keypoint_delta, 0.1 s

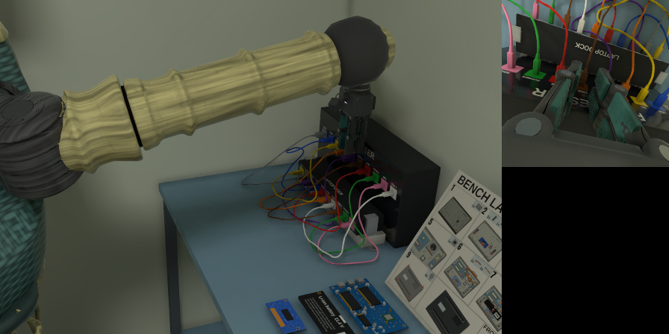R 266 661 1449, -1 100 0, -35 -1 94, 22. Base. Camera 862, 1 45 89, 100 -2 0

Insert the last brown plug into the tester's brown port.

R500496501501501499501501499 B500500500
